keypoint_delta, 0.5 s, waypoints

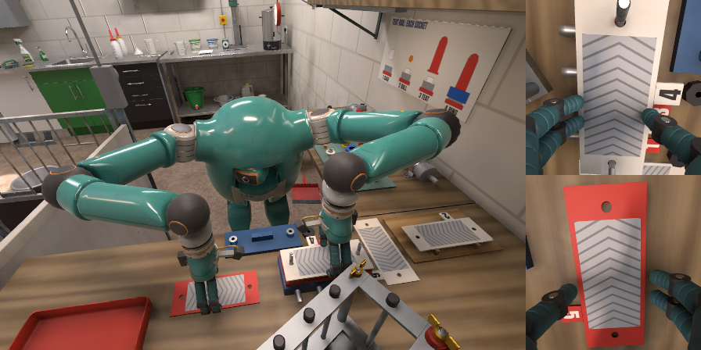R -140 521 282, 1 100 -1, 12 -1 -99, 73, tips 0 -46 145, 12 45 147, -12 45 147. L 128 480 328, 0 100 -1, -13 1 99, 58, tips 0 38 145, 12 -38 147, -12 -38 147. Base. Camera 552, -3 60 80, 100 5 0

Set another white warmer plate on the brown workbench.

R507417501500501491498501508t500507500i500495500m500495500 L500445499501500486498500514t500466489i500525494m500526494 B500500500
